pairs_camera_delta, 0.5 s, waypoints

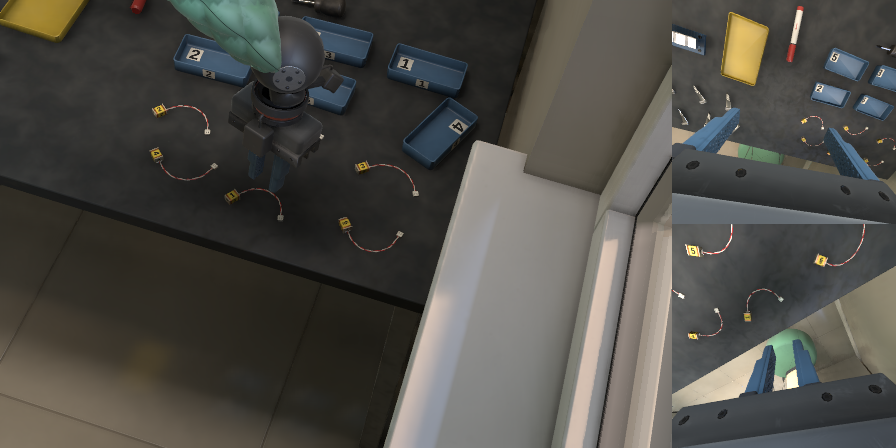R -92 -65 1277, -17 63 76, 80 54 -27, 24. L -328 -436 1313, -7 53 85, 97 23 -6, 110. Camera 1192, 7 -53 -85

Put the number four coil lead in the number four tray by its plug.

R: position x=-85 y=-43 z=+117 rotation rx=-2.1 ry=+1.7 rz=+5.6 | L: position x=-1 y=-1 z=+0 rotation rx=+0.0 ry=-0.1 rz=+0.0
